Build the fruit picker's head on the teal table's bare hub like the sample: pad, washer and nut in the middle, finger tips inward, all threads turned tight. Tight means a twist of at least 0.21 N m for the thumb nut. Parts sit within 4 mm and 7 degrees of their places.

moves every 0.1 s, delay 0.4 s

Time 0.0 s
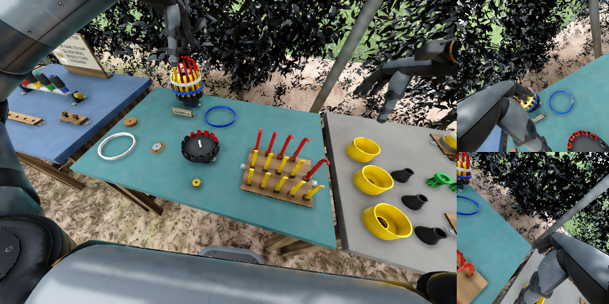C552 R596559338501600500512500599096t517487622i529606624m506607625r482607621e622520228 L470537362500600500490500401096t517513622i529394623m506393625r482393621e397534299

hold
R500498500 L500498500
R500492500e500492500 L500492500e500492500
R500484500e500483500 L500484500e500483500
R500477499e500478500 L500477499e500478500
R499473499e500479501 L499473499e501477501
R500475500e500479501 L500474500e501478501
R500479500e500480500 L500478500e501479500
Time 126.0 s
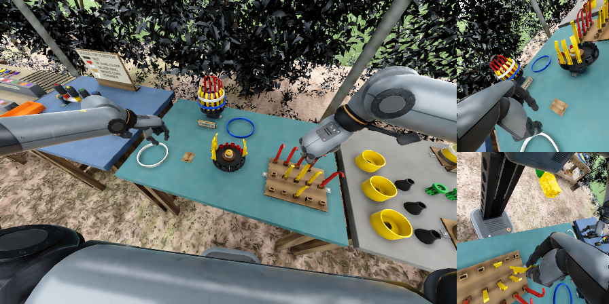C552 R561592318527594521407531481000t516539623i524553625m506544564r487542556e626533246 L430615357500600500437500423010t517473624i525435625m506456575r487460566e378535265

R443505533502543500500
R452506528502536500500t504509497m500501499r500501500
R464508520502527500500
R478513512501517500500
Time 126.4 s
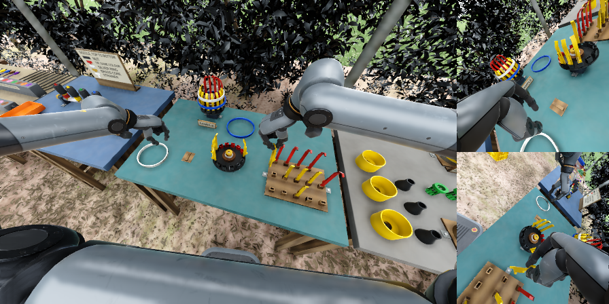C552 R536593332534594499415531543000t516539623i524553625m506544564r487542556e618544273 L430615357500600500437500423010t517473624i525435625m506456575r487460566e378535264

R491517506501508501500
R498518502501503501500
R500512500
R500506500
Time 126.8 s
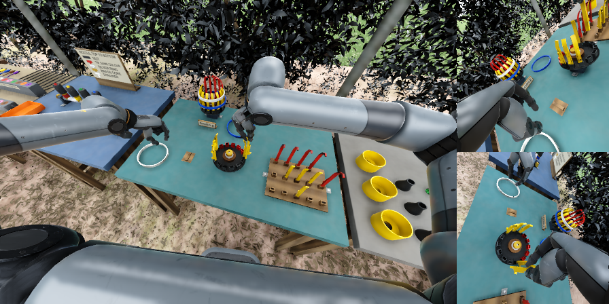C552 R517596342531594484445531578000t517538623i524553625m506545563r486543556e601549293 L431615357500600500437500423010t517473624i525435625m506456575r487460566e378535264

hold
hold
hold
hold
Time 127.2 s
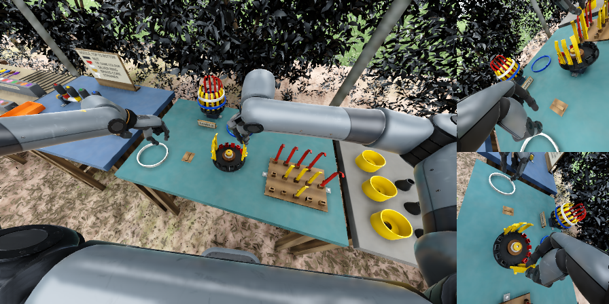C552 R516602343529594484448530580000t517538623i524553625m506545563r486543556e598553295 L430615357500600500437500423010t517473624i525435625m506456575r487460566e377535264

hold
R500501500500501500500
R499502500501502499500
R498502500501503499500
R498502500501504499500
R499503501
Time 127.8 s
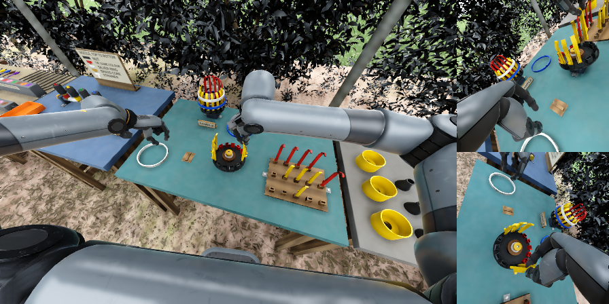C552 R516602343529594484448530580000t517538623i524553625m506545563r486543556e598553295 L431615357500600500437500423010t517473624i525435625m506456575r487460566e378535264

R500503501500501499500
R501503501
R501503501
R501503501
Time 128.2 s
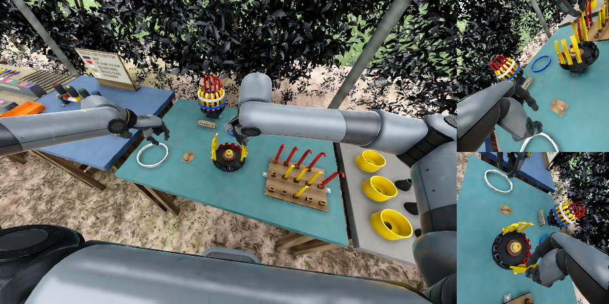C552 R515603344530594484453529583000t517538623i524553625m506545563r486543556e597553296 L431615357500600500437500423010t517473624i525435625m506456575r487460566e378535264

R501503501
R500504500
R500505500
R500505500
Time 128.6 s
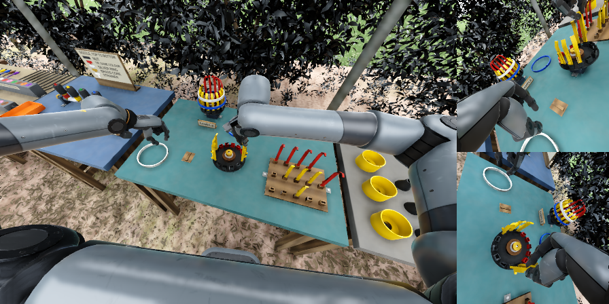C552 R515605344530594483453530583000t517538623i524553625m506545563r486543556e596554296 L431615357500600500437500423010t517473624i525435625m506456575r487460566e378535264

R500505499e500499500
R500505499
R500504500
R500505500
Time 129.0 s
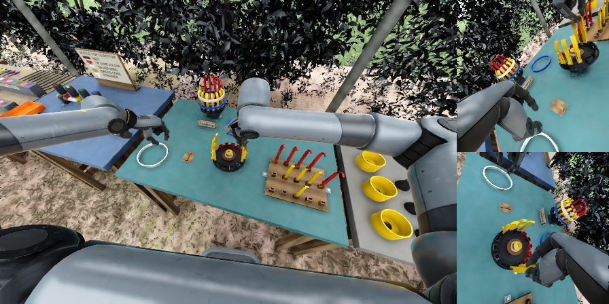C552 R516607344530594483453530583000t517538623i524553625m506545563r486543556e596555296 L431615357500600500437500423010t517473624i525435625m506456575r487460566e378535264

R500505500
R500504500
hold
R500501499
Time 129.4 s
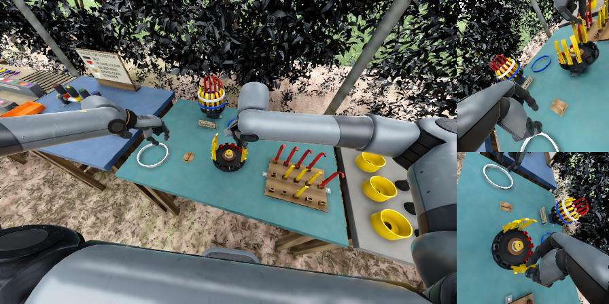C552 R516609344530594483453530583000t517538623i524553625m506545563r486543556e596555296 L431615357500600500437500423010t517473624i525435625m506456575r487460566e378535265

R500500500
hold
hold
hold
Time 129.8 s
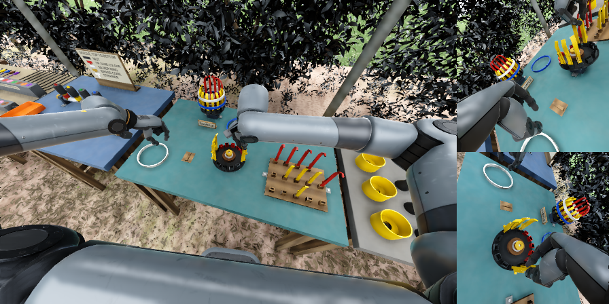C552 R515610344530594483453530583000t517538623i524553625m506545563r486543556e596556296 L431615357500600500437500423010t517473624i525435625m506456575r487460566e378535265

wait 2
Rt502505499i500494498
R500499500t500501500i500499500
R500498500t500499500i500501500
Rt500499500i500502500
R499497500t500498500i500502500
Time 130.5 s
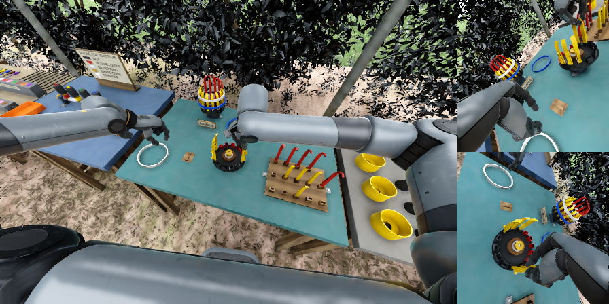C552 R515610344530594483453530583000t517538623i524553625m506545563r486543556e596556296 L431615357500600500437500423010t517473624i525435625m506456575r487460566e378535265

R499494500500499500500t500497500i500502500
R499480499500494500500t501492500i501508500m500499504r500499503
R503470495500487500500i501509500m500500506r500499505
R519481484500475500500t500494500m500500506r500499505
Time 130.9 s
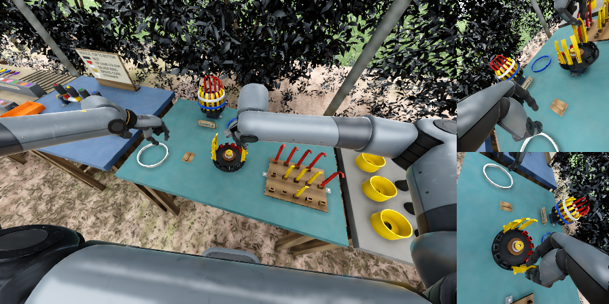C552 R515610344530594483453530583000t516537624i524555625m506545563r486543556e596555296 L431615357500600500437500423010t517473624i525435625m506456575r487460566e378535264

R537499472499463501500m500500506r500499505
R551512464499454501500m500500505r500499505
R557518460499450500500m500499505r500499504
R557520459499450500500r500499503
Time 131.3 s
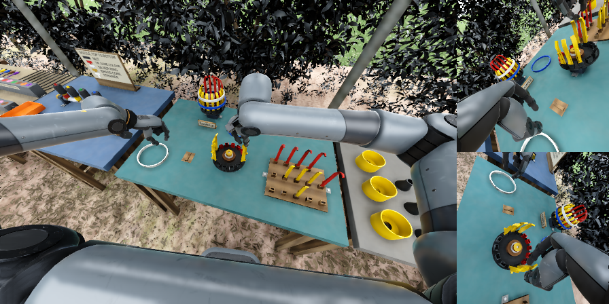C552 R516602344532594486445530578006t517530624i525561625m506544566r487542559e598552296 L431615357500600500437500423010t517473624i525435625m506456575r487460566e378535264

R553519461499452500500
R553519462499452500500
R554518463498452499500
R550518467498456499500
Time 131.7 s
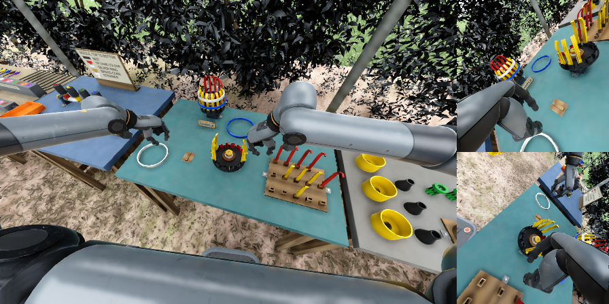C552 R531604333534594504413530539010t517528624i525565625m506544572r487541565e617549275 L431615357500600500437500423010t517473624i525435625m506456575r487460566e378535264

R542518474499464500500
R529521486499476500500
R517524497499488499500e500504502
R507521503499495499500
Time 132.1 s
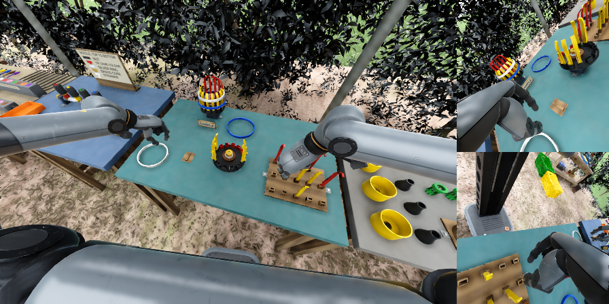C552 R557613315521594528412530463010t517528624i525565625m506543575r487540567e627541252 L431615357500600500437500423010t517473624i525435625m506456575r487460566e378535265

R503513504
R501507502
hold
hold
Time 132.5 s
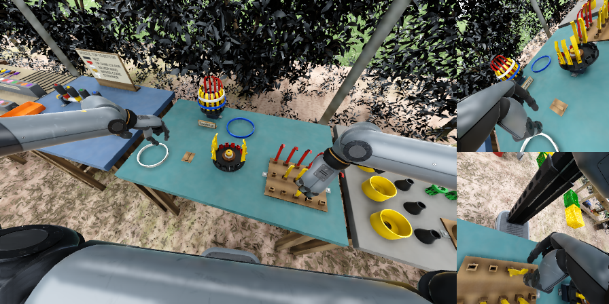C552 R570622308509594533432530433010t517528624i525565625m506543575r487540567e628538245 L431615357500600500437500423010t517473624i525435625m506456575r487460566e378535265

hold
hold
Rt500505500i499495500
Rt500506500i499494500
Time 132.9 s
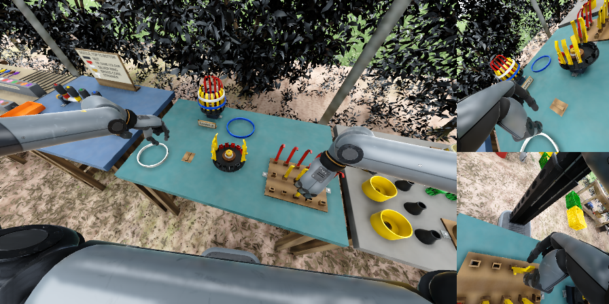C552 R570625309509594532433530432010t517528624i525565625m506543575r487540567e628540247 L430615357500600500437500423010t517473624i525435625m506456575r487460566e378535264

Ri499494500
Rt500505500i499493500
Rt500505500i499493500
Rt500505500i499493500
Rt500505500i499494499
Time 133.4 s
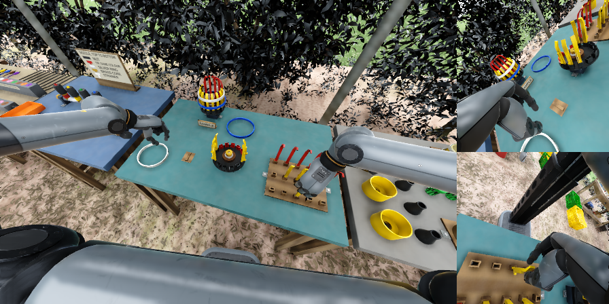C552 R570625309509594532433530432003t517532624i525560625m506543575r487540567e628540247 L431615357500600500437500423010t517473624i525435625m506456575r487460566e378535264

Rt500502499
Rt501506498i499493497m500500499r500500499
Rt502510496i499490496m500500497r500500497
Rt502511496
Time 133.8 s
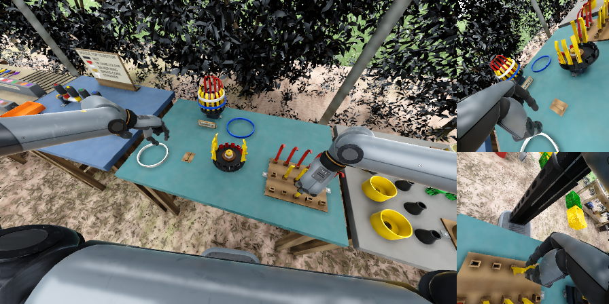C552 R570625309509594532433530432000t517536624i524554626m506543575r487540567e628540247 L431615357500600500437500423010t517473624i525435625m506456575r487460566e378535264

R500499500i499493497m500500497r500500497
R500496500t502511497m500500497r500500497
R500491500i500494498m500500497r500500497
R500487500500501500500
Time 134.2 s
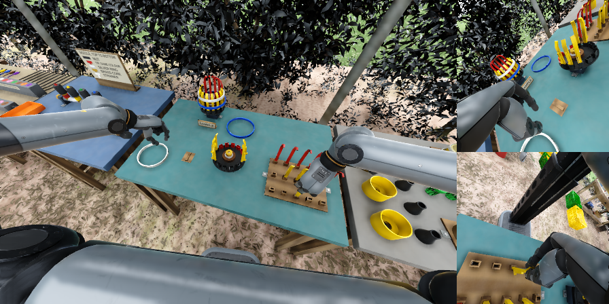C552 R570625309509594532433530432000t516536624i524550625m506544574r487540566e628540247 L431615357500600500437500423010t517473624i525435625m506456575r487460566e378535264

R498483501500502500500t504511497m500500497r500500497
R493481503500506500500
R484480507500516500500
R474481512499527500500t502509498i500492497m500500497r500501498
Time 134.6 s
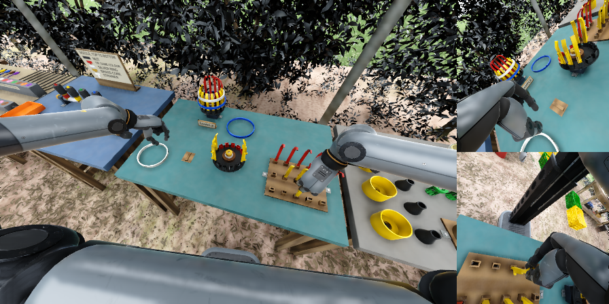C552 R570623309509594532433530432000t515536624i524549625m506544569r487540561e628539246 L431615357500600500437500423010t517473624i525435625m506456575r487460566e378535264

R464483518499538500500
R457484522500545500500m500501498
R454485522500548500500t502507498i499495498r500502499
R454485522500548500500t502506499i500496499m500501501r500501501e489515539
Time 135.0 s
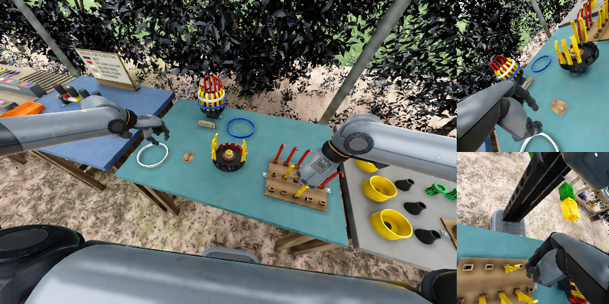C552 R566615311515594530422530445000t516540623i524549624m506544567r487540559e627537246 L430615357500600500437500423010t517473624i525435625m506456575r487460566e378535265

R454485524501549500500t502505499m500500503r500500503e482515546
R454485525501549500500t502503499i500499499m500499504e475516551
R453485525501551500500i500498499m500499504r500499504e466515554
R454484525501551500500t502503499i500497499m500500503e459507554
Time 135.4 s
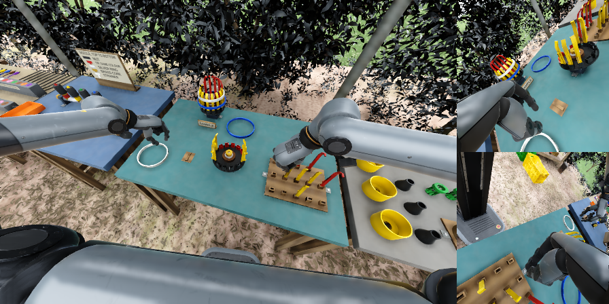C552 R548608320531594514405531504000t515540623i524549624m506544564r487542557e625542258 L431615357500600500437500423010t517473624i525435625m506456575r487460566e378535264

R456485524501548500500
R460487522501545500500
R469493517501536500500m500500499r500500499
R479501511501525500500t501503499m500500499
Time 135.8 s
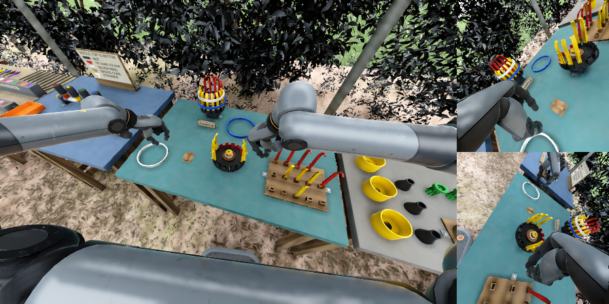C552 R529601330532594489432531567000t515541623i524551625m506544569r487541561e615548279 L430615357500600500437500423010t517473624i525435625m506456575r487460566e378535264

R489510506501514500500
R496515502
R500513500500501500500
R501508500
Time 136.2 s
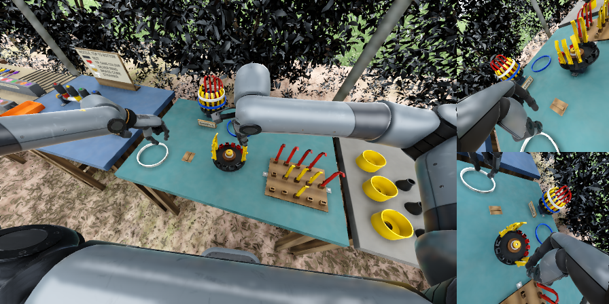C552 R513596337521594474481531593000t515541623i524550625m506544569r487541562e596549297 L431615357500600500437500423010t517473624i525435625m506456575r487460566e378535264

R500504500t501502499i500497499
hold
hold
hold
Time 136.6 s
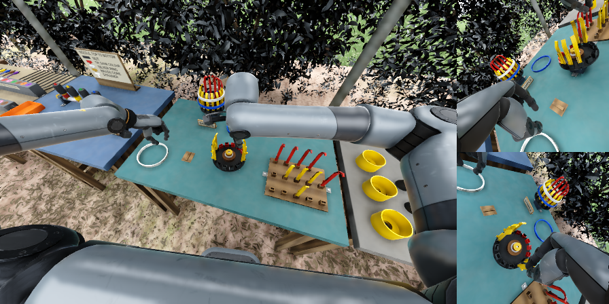C552 R511601339519594472489530595000t515541623i524550625m506544569r487541561e591551300 L430615357500600500437500423010t517473624i525435625m506456575r487460566e378535264

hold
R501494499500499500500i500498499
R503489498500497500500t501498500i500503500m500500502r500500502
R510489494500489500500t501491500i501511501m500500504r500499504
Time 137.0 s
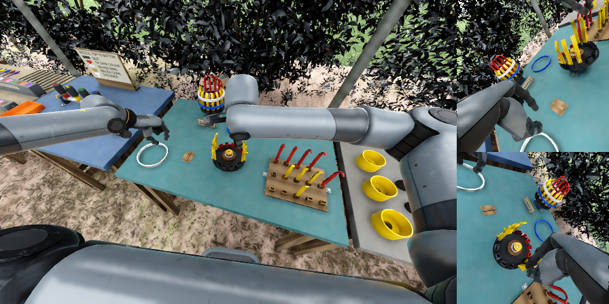C552 R511602339519594472489530595000t515540623i524550625m506544569r487541561e592552300 L431615357500600500437500423010t517473624i525435625m506456575r487460566e378535264

R519493489500479500500t501487501i502516501m500500505r500499505
R530501482500467501500i501513500m500500504
R538509477500458501500r500500502e546496460
R543515473500452500500
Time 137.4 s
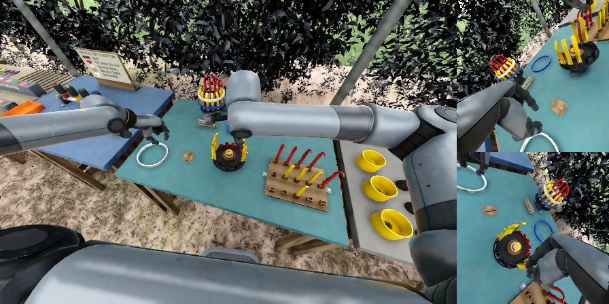C552 R512599338520594473485530594000t515539623i524551625m506544570r487541562e592551299 L431615357500600500437500423010t517473624i525435625m506456575r487460566e378535264

R545516473500449500500
R545517473500450500500t501500500i500499500
R546516473499449500500
R546515474499451500500
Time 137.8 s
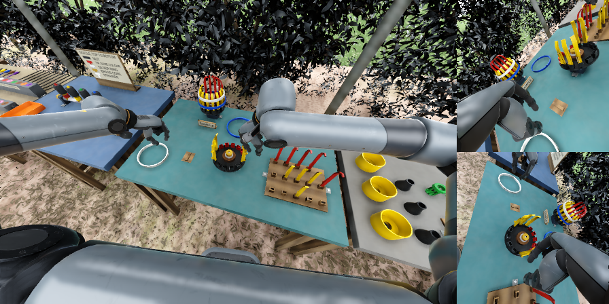C552 R526602330531594487440530574011t516527624i525566625m506544574r487540566e607551287 L431616357500600500437500423010t517473624i525435625m506456575r487460566e378536264

R545515475500452500500
R545516476500452500500
R544515477499453500500
R538515482499460499500
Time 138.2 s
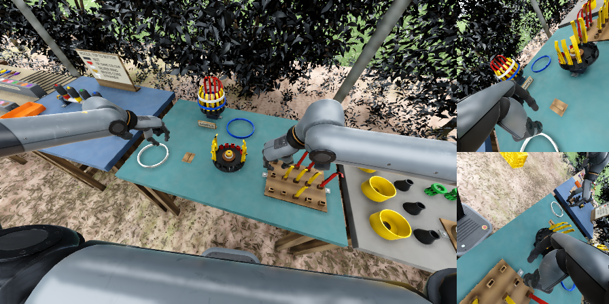C552 R545609319531594512405530513011t517527624i525565625m506544575r487540567e623545264 L431616357500600500437500423010t517473624i525435625m506456575r487460566e378535265

R529516488499470499500
R519519496499482499500
R510522503499492500500
R504518505
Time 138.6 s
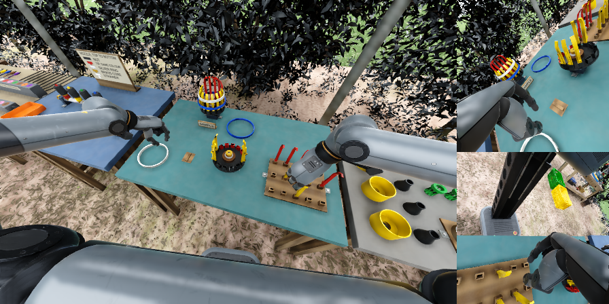C552 R562615311518594529416530456011t517527624i525565625m506544575r487540567e627538247 L431616357500600500437500423010t517473624i525435625m506456575r487460566e378535265

R501511504
R500504502
hold
hold
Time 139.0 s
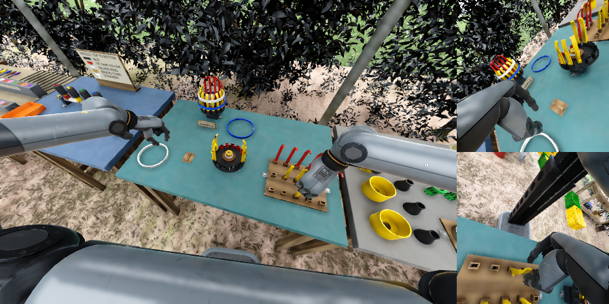C552 R570623308509594532433530432011t517527624i525565625m506544575r487540567e628539246 L431616357500600500437500423010t517473624i525435625m506456575r487460566e378535265

hold
R500500500
hold
hold
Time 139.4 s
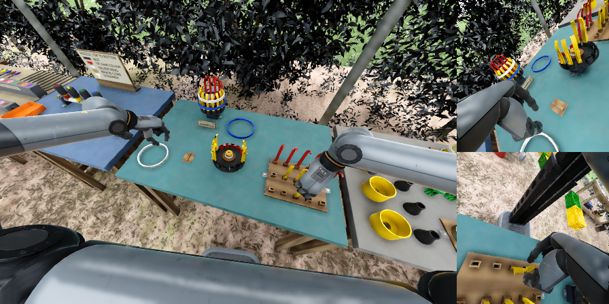C552 R571626309509594532433530432011t517527624i525565625m506544575r487540567e628541247 L431616357500600500437500423010t517473624i525435625m506456575r487460566e378535265

Rt500505500i500495500
hold
Rt500505500i500495500
Rt500505500i500495500
Rt500505500i500495500
Rt500505500i500495500
Rt500505500i500494500
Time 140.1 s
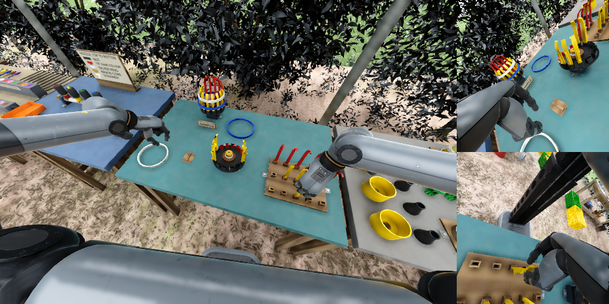C552 R570626309509594532433530432005t517531624i525561625m506544575r487540567e628541247 L431616357500600500437500423010t517473624i525435625m506456575r487460566e378535265

Rt500505500i500494500
Rt500502499i500497499
R500498500t501506498i500494497m500500499r500500499
R500495500t501510496i499491495m500500497r500500497
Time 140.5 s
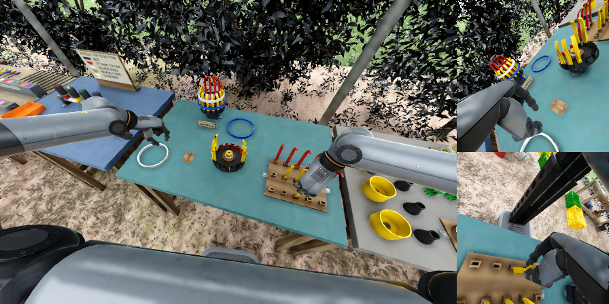C552 R570626309509594532433530432000t517537624i524556625m506544575r487540567e628541247 L431616357500600500437500423010t517473624i525435625m506456575r487460566e378535265

R500491500
R500487500t502510497m500500497r500500497
R498482501500502500500i499491497m500500497r500500497
R492480504500508500500m500500497r500500497
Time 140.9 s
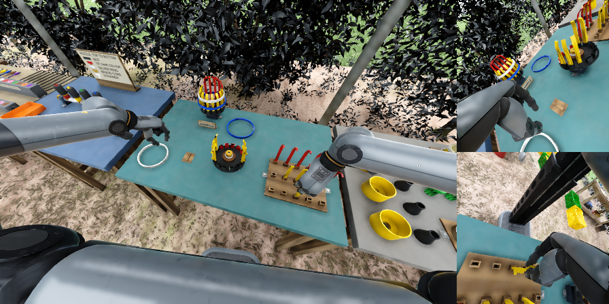C552 R570625309509594532433530432000t517538624i524554625m506544574r487540566e628541247 L431616357500600500437500423010t517473624i525435625m506456575r487460566e378535265

R482481508500518500500
R472482513500529500500t502508497i499490496m500500497r500500497
R462483518500539500500e495505522
R456484522500546500500
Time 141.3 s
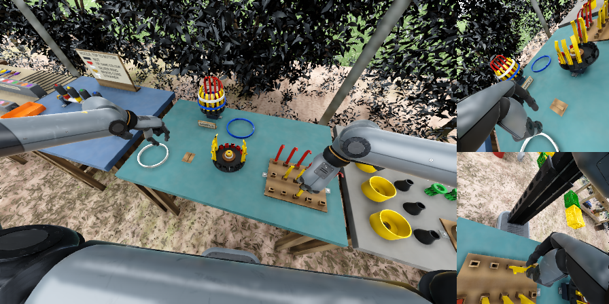C552 R570619310510594532431530434000t516539623i524554625m506544570r487540562e628538246 L430616357500600500437500423010t517473624i525435625m506456575r487460566e378535265

R454484523500548500500t503509497m500500497r500501498
R454484523500549500500
R454485524500549500500
R453485525500550500500m500501499r500501499
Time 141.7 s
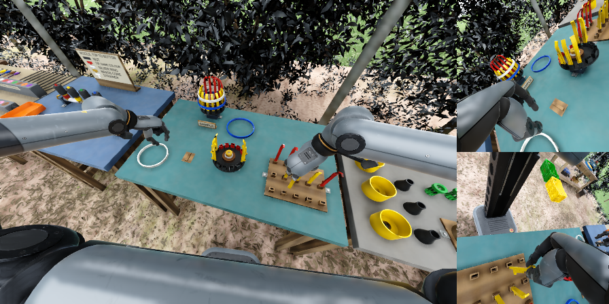C552 R557611316524594524409530473000t516539623i524553625m506544567r487540559e627538251 L430615357500600500437500423010t517473624i525435625m506456575r487460566e378535265

R453485525501551500500e466510555
R455485524501550500500
R456485524501549500500
R462488521501543500500
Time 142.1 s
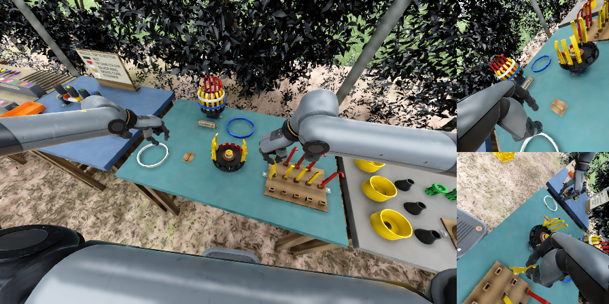C552 R538604325534594501414531540000t516539623i524553625m506544564r487541557e621545269 L430615357500600500437500423010t517473624i525435625m506456575r487460566e378535265

R471494515501533500500
R481502509501522500500
R491511505501512500500
R498515502
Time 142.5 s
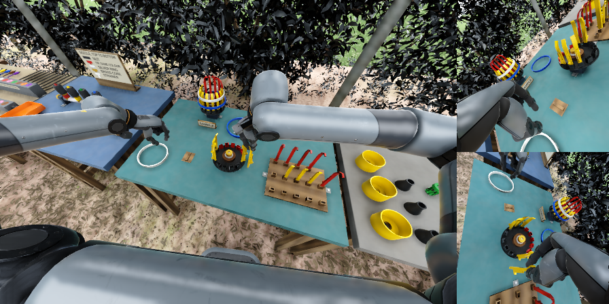C552 R518598335526594478462531587000t516539623i524553625m506545564r487542557e604548291 L431615357500600500437500423010t517473624i525435625m506456575r487460566e378535264

R500513500
R500507500
hold
R500501499
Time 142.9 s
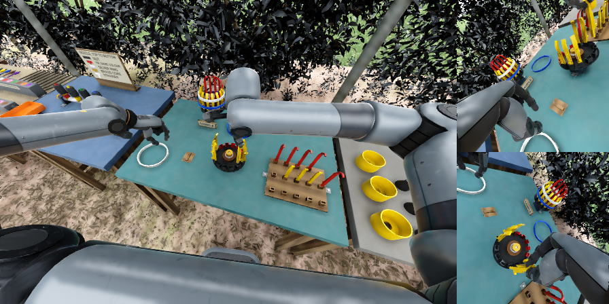C552 R511600338519594472489530595000t516539623i524553625m506545564r487542557e592550299 L431615357500600500437500423010t517473624i525435625m506456575r487460566e378535264

hold
hold
hold
R500500500500501500500
